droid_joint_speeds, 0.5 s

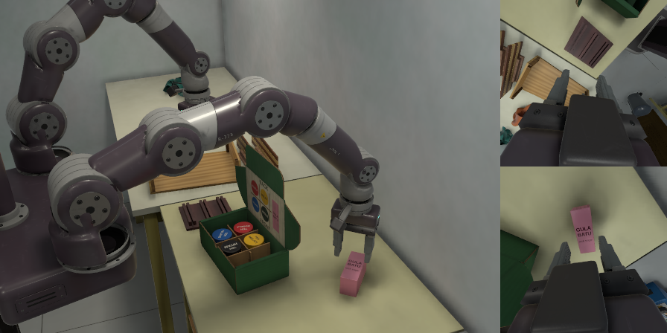R joints 7 69 -1 68 4 43 -46, 587 -246 91, 3 4 -100, 59 -81 -1, 56. L joints 5 24 22 97 0 39 -84, 455 222 215, -1 0 -100, -98 -19 1, 53. Torso joints 775. Base. Camera -67 -955 821, 44 77 -47, 86 -51 -4

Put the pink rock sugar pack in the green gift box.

[0.02, 0.12, 0.04, -0.06, 0.00, -0.11, -0.02, 0.41, 0.00, 0.00, 0.00, 0.00, 0.00, 0.00, 0.00, 0.44, 0.000, 0.000, 0.000, 0.000]
